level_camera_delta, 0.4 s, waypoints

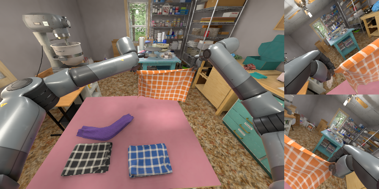R 347 254 617, -7 97 22, -3 -22 97, 0, tips 16 47 120, 24 56 124, 6 55 124, -13 50 121. L -44 254 601, 6 97 23, 2 23 -97, 0, tips 16 -50 120, 24 -58 125, 6 -51 123, -13 -50 121. Base. Head 0 37. Camera 719, 0 60 80, 100 0 0

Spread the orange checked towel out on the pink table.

R495501503501500500500t504523487i498481491m500491496r500500500 L495501503500501501500t505478488i498520490m500506497r500500500 B500500500
